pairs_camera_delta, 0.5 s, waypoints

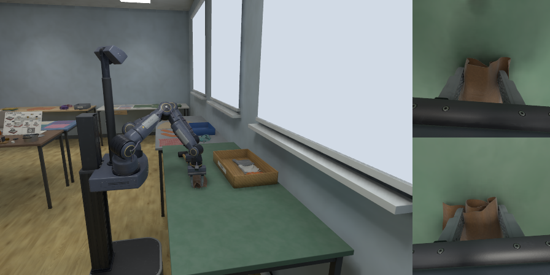R -58 294 1560, 1 97 25, -99 4 -13, 51. L -90 235 1790, 0 97 25, 99 -4 14, 52. Base. Camera 688, 0 -97 -25

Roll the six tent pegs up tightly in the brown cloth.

R: position x=+0 y=+0 z=+0 rotation rx=+0.4 ry=+0.0 rz=+0.2 grip=-9 | L: position x=+0 y=+0 z=+0 grip=-9 | base forward=+0 left=+0 turn_left=+0.0
